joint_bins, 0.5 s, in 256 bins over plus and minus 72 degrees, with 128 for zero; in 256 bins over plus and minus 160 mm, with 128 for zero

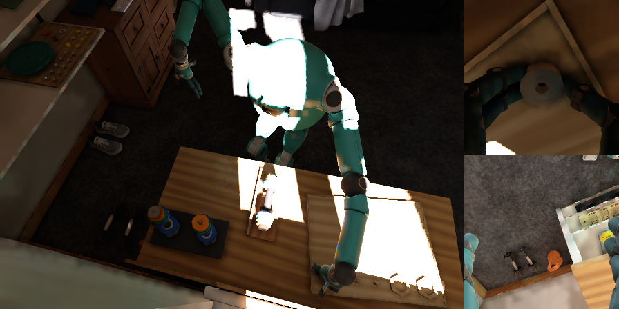R joints 89 146 -78 144 108 -69 -72, 225 -435 190, 0 -1 -100, 0 100 -1, 126, tips 0 -75 146, 12 74 147, -12 74 147. L joints 77 58 -35 33 67 -86 69, 602 528 25, 0 0 -100, -15 -99 0, 34, tips 0 28 145, 12 -22 146, -12 -24 146. Torso joints 404. Base. Camera 835 304 1181, -37 -30 -88, -57 82 -4

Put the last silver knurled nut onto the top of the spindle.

128 128 128 128 128 128 128 255 128 128 128 128 128 128 128 128 128 129 133 124 138 133 123 135 37 128 128 128 128 129 128 128 129 128 129 128 128 128
